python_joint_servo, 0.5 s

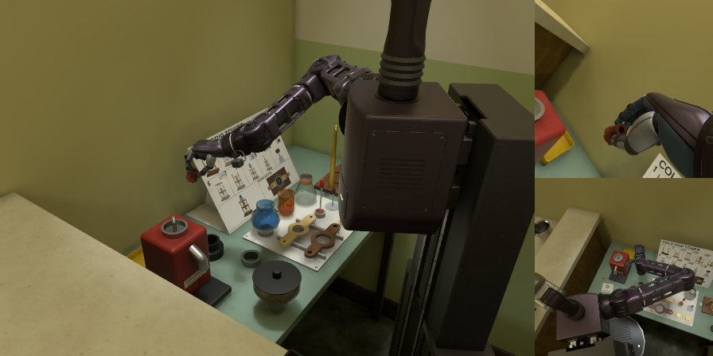R joints 57 82 -89 126 -8 -52 99, 470 -315 294, 46 -7 -88, 87 -14 47, 13, tips 14 25 104, 21 50 106, 5 51 105, -8 36 47, -18 35 43. Torso joints 782. Base. Camera 193 682 860, 7 -86 -50, -100 -8 0
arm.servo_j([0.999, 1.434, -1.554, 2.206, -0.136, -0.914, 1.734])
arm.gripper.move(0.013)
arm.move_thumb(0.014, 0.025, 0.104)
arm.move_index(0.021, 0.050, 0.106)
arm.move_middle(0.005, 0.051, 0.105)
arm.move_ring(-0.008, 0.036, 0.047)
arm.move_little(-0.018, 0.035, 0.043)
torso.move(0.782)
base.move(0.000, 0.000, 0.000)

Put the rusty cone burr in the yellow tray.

arm.servo_j([1.000, 1.433, -1.553, 2.212, -0.134, -0.920, 1.731])
arm.gripper.move(0.000)
arm.move_thumb(0.015, 0.040, 0.099)
arm.move_index(0.019, 0.041, 0.103)
arm.move_middle(0.005, 0.045, 0.102)
arm.move_little(-0.018, 0.034, 0.043)
base.move(0.024, -0.014, -0.009)
